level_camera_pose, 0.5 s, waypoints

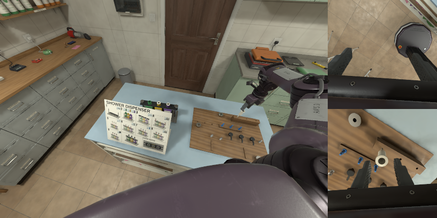R 558 583 466, 0 100 0, 94 0 35, 41. L -542 293 39, 0 100 0, 95 0 30, 110. Base. Head -17 52. Camera 751, 0 79 61, 100 0 0
R640646366500600500594500535041 L364573260500600500595500530110 B500500500 E500500

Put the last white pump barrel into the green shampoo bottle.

R639651365 E501500
